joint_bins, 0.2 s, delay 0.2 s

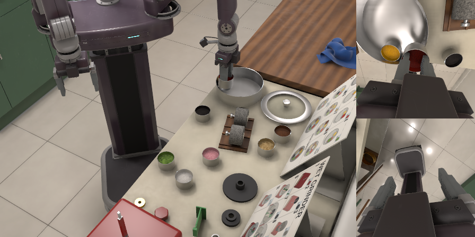R joints -14 18 11 133 0 19 13, 327 -123 257, 0 0 -100, 0 -100 0, 94. L joints 55 9 69 97 9 6 -16, 204 389 117, 1 -1 -100, 75 -66 2, 27. Torso joints 849. Camera 1374 62 1070, -72 8 -69, 17 98 -5

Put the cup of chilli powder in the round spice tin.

128 128 128 128 128 128 128 255 157 136 125 115 125 136 102 78 128
